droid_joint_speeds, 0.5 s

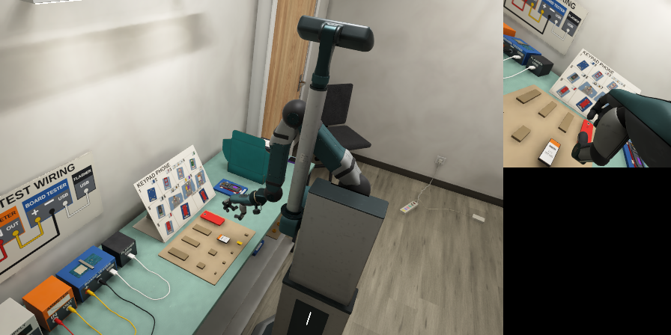R joints -96 42 139 -52 11, -9 450 159, -14 25 -96, 5 97 25, 16, tips 17 25 107, 17 69 108, 6 43 74. Torso joints 790. Base. Camera -1012 -60 1150, 77 34 -55, 45 -89 9

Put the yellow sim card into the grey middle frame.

[0.02, 0.40, -0.15, 0.21, -0.03, 0.83, 0.000, 0.000, 0.000, 0.000, 0.000, 0.000, 0.000, 0.000, 0.000, 0.000, 0.000, 0.000, 0.000]
